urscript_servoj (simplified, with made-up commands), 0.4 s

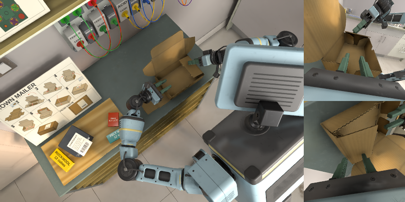R joints 104 47 -69 126 52 -67 91, 543 -107 88, 60 41 -68, 2 84 53, 45. L joints 95 47 -70 95 -41 49 -75, 537 80 70, -2 -96 -28, -100 3 -1, 30. Torso joints 323. Base. Camera 218 367 1165, 26 -15 -95, -61 -79 -4
right: servoj([1.8113, 0.8202, -1.2110, 2.1933, 0.9059, -1.1737, 1.5896])
right: rq_move(150)
left: servoj([1.6640, 0.8165, -1.2175, 1.6528, -0.7111, 0.8633, -1.3067])
left: rq_move(184)
set_torso([0.323])
set_base([0.000, 0.000, 0.0000])

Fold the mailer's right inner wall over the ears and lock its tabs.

right: servoj([1.8834, 0.7035, -1.3231, 2.1407, 0.8632, -1.3667, 1.5565])
right: rq_move(164)
left: servoj([1.6390, 0.8009, -1.2285, 1.6343, -0.7180, 0.8602, -1.3241])
left: rq_move(183)
set_base([0.000, 0.000, 0.0001])
